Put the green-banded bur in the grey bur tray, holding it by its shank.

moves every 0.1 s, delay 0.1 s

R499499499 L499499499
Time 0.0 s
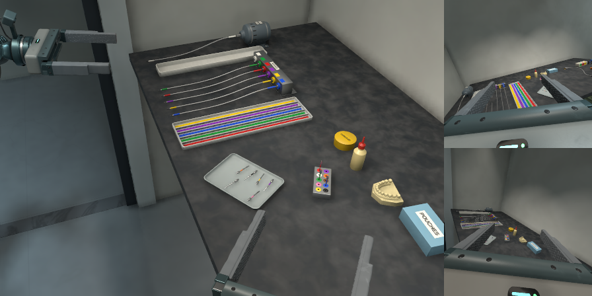C542 R528613337541507591591489460128e457678255 L437621471600507507507502400128e334680423

L502500498
L508501497500500502500
L520503495500501504500
L534506494501502507500
L547509494501503509500
L557510495501503510486
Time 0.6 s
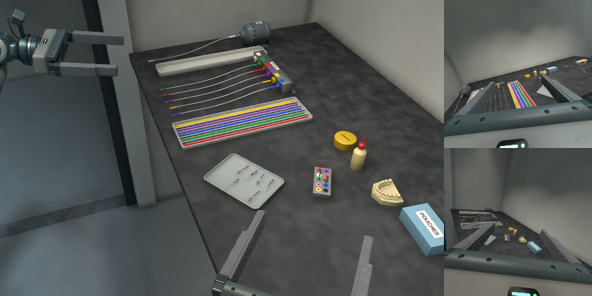C542 R528613336541507591591489460128e457678255 L445623470599512506505503400128e339679431

L561511496500503511500
L563512497500502512476
L563512496501502512500
L563513495501503512488
L563514494501503512500
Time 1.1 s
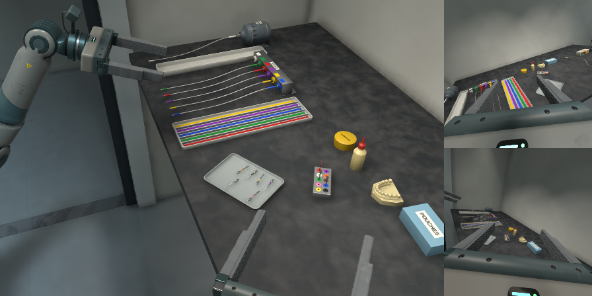C542 R528613337541507591591489460128e457678255 L472628468596528501500504400091e357673453

L563514492501503512488
L562514489501503512500
L561515485501503512487
L559516481501503513500
L558517478501503513486e567480516
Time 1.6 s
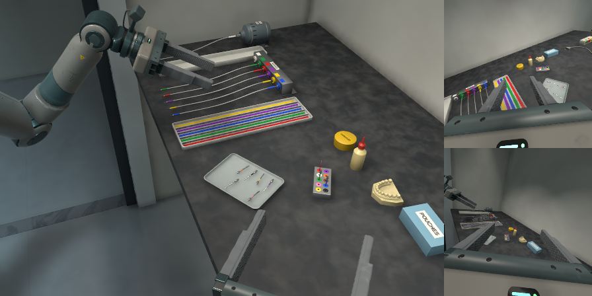C542 R528613337541507591591489459128e457678255 L499635464589545497495505400066e382664468

L556517474501503514500e569483509
L554518469500503514488e571486500
L551519464500504514500e570488493
L548520459500504514500
L543521455501504514500
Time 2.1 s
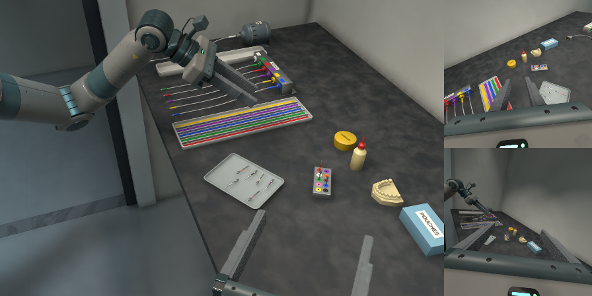C542 R528613337541507591591489459128e457678255 L521643454579560494490504401040e405658469

L539522451501504515500
L534524450501504515500
L528524451501504515500
L521523457501504514500e546494472
L514520465500504513500e536492479
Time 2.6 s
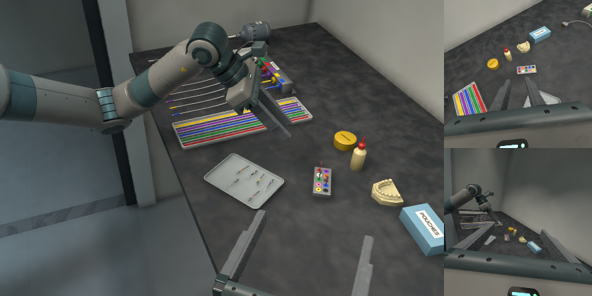C542 R529613336541507591591489459128e457678255 L539654432562578491483502401040e435654457

L508516476500503511500e525489489
L504511486500502508500e515487499
L501506493e507490503
L500502497
hold
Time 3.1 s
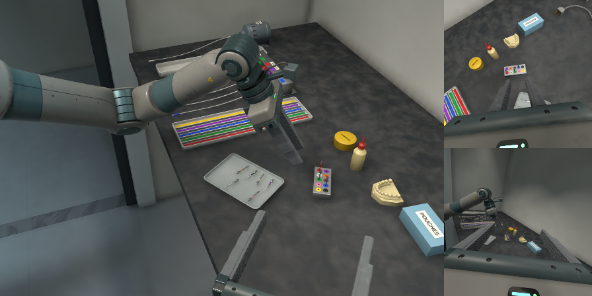C542 R528613336541507591591489460128e457678255 L542660424551585489479500402040e441650455

hold
hold
hold
L499499500
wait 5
L498498499
hold
hold
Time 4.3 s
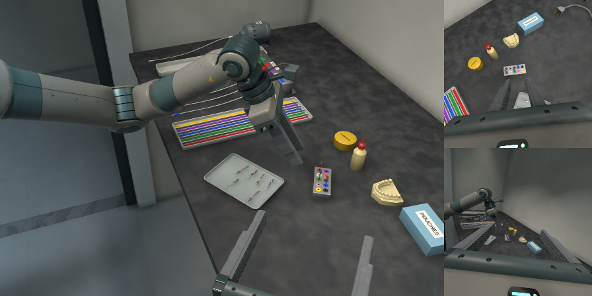C542 R528613336541507591591489460128e457678255 L542660424551585489479500402040e441650456

hold
L503502500500500500489
L507506501500501500473
L515513501
L520518501
L522522501
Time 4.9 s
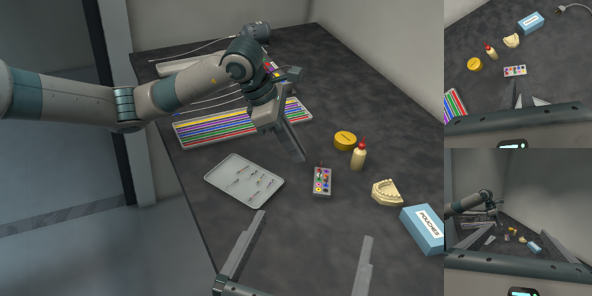C542 R528613336541507591591489460128e457678255 L545664424551586489478500402013e442650454

L521522500
L516520499
L512518499
L507515499
L504512499
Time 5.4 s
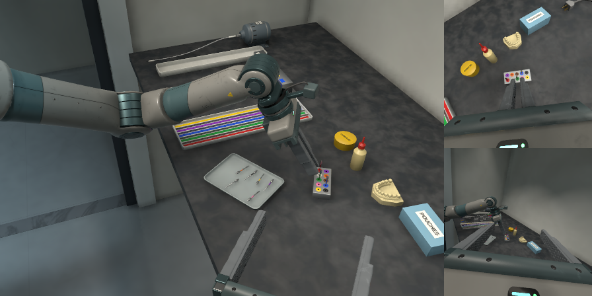C542 R528613336541507591591489460128e457678255 L553673424550586488478500402013e444652451

L502508499
L501505500
L500503500
hold
hold
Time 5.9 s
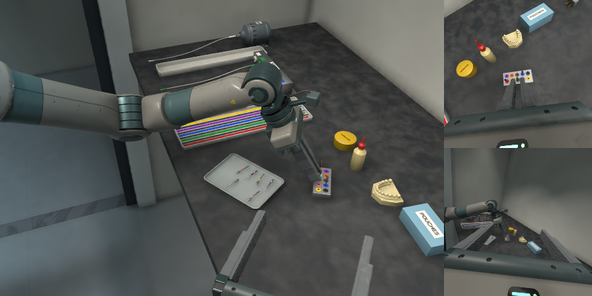C542 R528613336541507591591489460128e457678255 L554676424551585489478500402013e444652450

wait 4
L499500499
L499502499
hold
hold
L499499500
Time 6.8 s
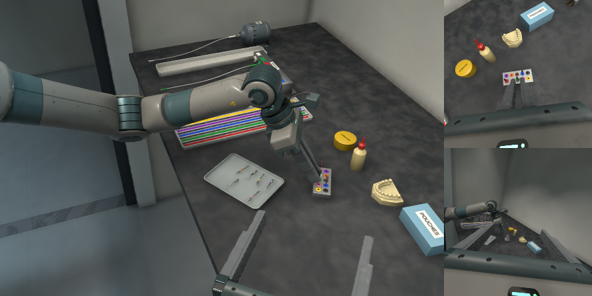C542 R528613336541507591591489460128e457678255 L554677424551585489478500402013e444653450

L499499500500501500496
hold
hold
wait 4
L499498499500500500503
L499498499500500500503
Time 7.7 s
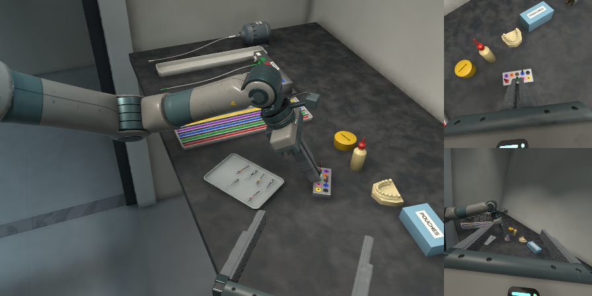C542 R528613336541507591591489460128e457678255 L554677424551585488478500403008e444653450

L499499499500500500497
L499499500500500500497
L499499500500500500504
hold
hold
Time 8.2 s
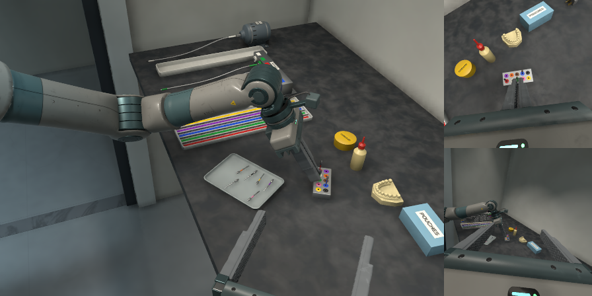C542 R528613336541507591591489460128e457678255 L554677424551585488478500403002e444653450

hold
hold
L499497499
L499495499
L499490499
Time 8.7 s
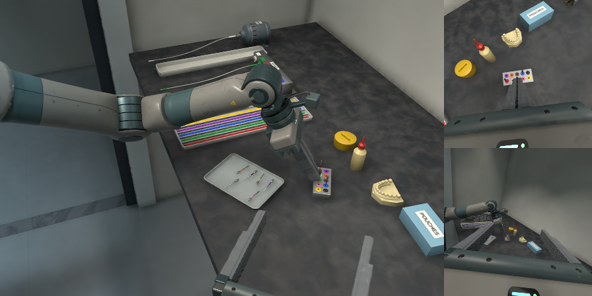C542 R528613336541507591591489460128e457678255 L554677424550586488478500403002e444653450

L499487500e505498497
L498483500e506496498
L497481500
L493481501
L490484502
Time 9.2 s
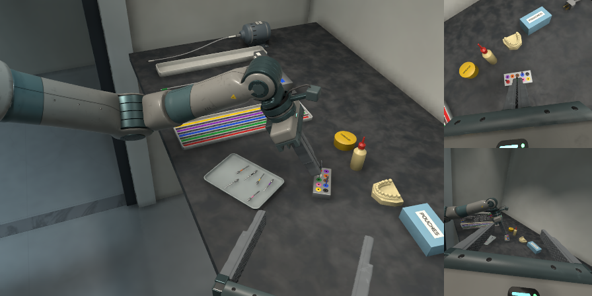C542 R528613336541507591591489460128e457678255 L554671424551585488478500403002e445651451

L490490501
hold
hold
hold
L498494500500499500500
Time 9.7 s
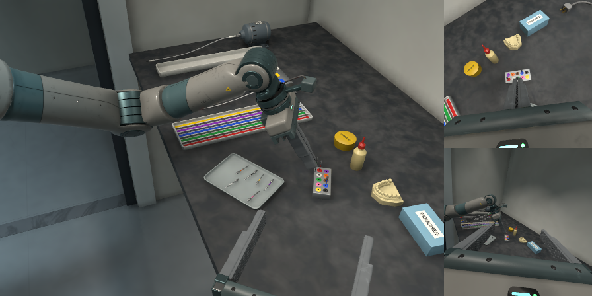C542 R528613336541507591591489460128e457678255 L551668425551585488478500403002e444650452

L495489500500497500500
L492487500500492501500
L488488500500486502500
L483489500499481503500e504497499
L478489501499479504500e502493505
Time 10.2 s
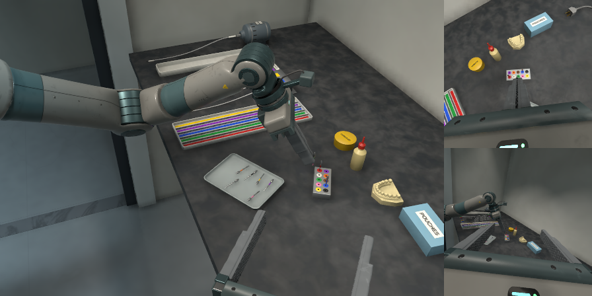C542 R528613336541507591591489460128e457678255 L548664425550586495491499400002e445650452

L472490501499478505500e499490510
L467491501499478505500e498488513
L462493499498478505500e495486517
L458494499498478504500e493484520
L453496499498478505500e492482522
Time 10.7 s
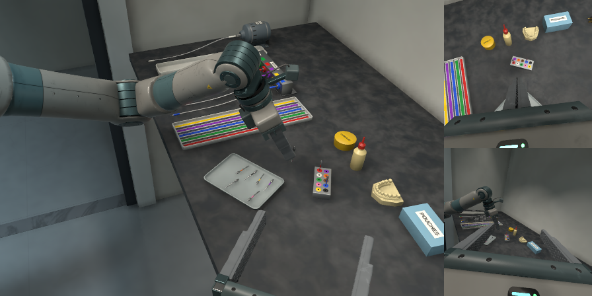C542 R528613336541507591591489460128e457678255 L534661425544589509524497403002e443645458

L449498499499477505500e492482521
L447500499499477505500e491482521
L445502498498478505500e491483518
L445506497498478505500e490478521
L446508497498479505500e491473523
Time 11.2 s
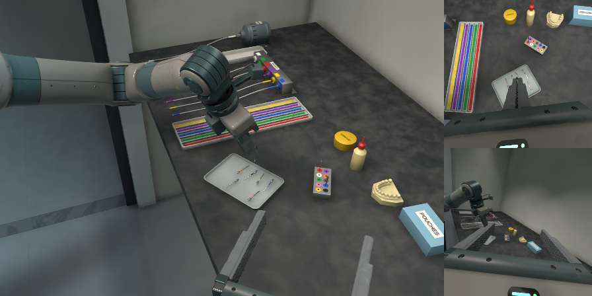C542 R528613336541507591591489460128e457678255 L512661425534592520555498417002e438637468

L452510498499481505500e493473521
L460510499499484505500e494478516
L472509499499488504500e496486510
L482506498499492503500e498492506
L490503498
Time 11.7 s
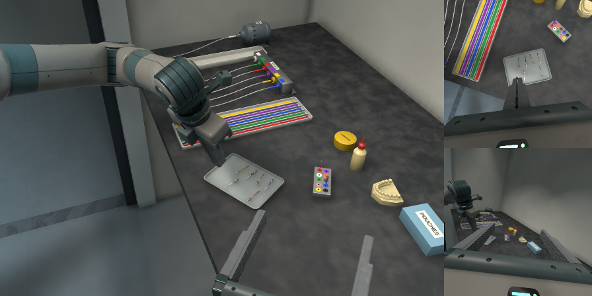C542 R528613336541507591591489460128e457678255 L496666425524594526572500431002e435629474

L495500498499498501500
hold
hold
hold
L500505500498501502500e498497503
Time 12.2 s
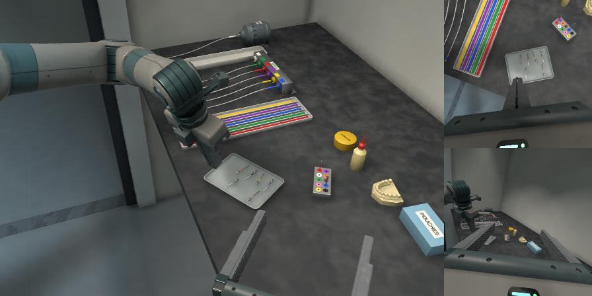C542 R528613337541507591591489460128e457678255 L495666425523594525574500432002e435629475

L501511502496502504500e494494507
L502519504493504507500e490490511
L503525506490505509500e489488511
L503523505489505510500e491489510
L503518504490504508500e494491507
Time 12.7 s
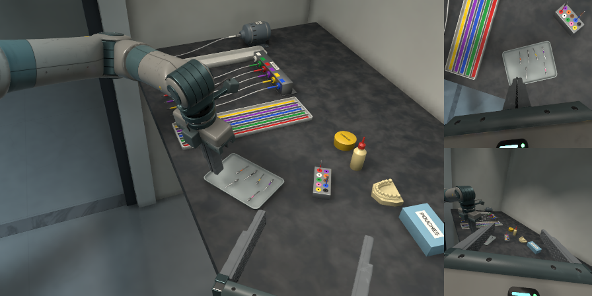C542 R528613337541507591591489460128e457678255 L497674426514598514570501429002e432625478

L504511503493502506500e498494504
L504508503494501505500
L504506504495501505500
L503507504496500504500
L503508504497500504500
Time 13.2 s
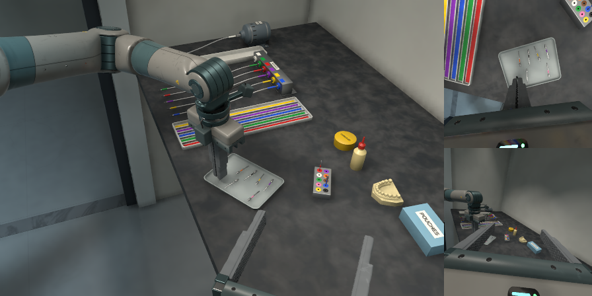C542 R528613336541507591591489460128e457678255 L499678428506600506568500427002e431623480

L502508502497500503500
L502506501
L501504500
hold
L499500500500500500510
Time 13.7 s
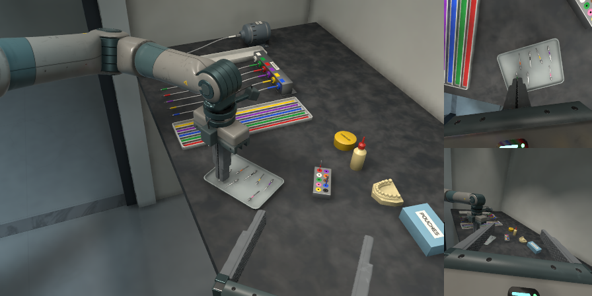C542 R528613337541507591591489460128e457678255 L500681429502600502568500427002e431624479

hold
hold
hold
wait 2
L499492499501500499500
L499484499502500498513
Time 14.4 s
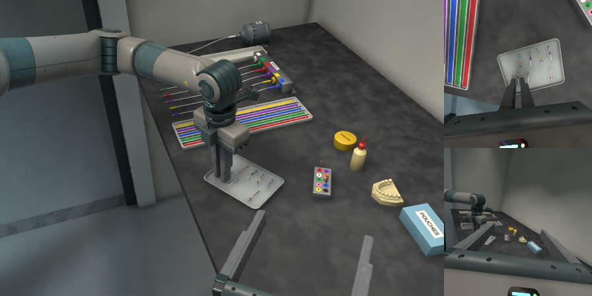C542 R528613337541507591591489460128e457678255 L500681429502600502568500427012e431624479

L500472499506500493500
L499464499511500489527
L498456497514500485500e507476504
L496453496516500483519e510466505
L494454494516500484500e514460504
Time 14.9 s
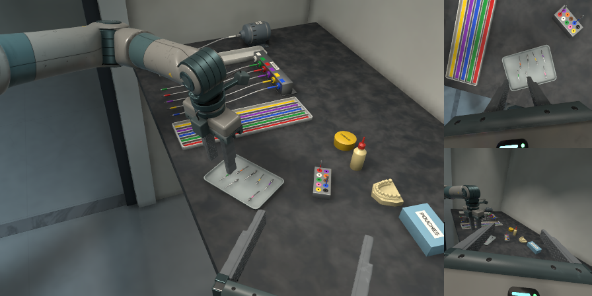C542 R528613337541507591591489460128e457678255 L499666429519597517568500427070e433616481

L492458492514500485500e516461500
L493467493511500489500e514469499
L494476495507500492500e510476498
L496487497504500496500
hold
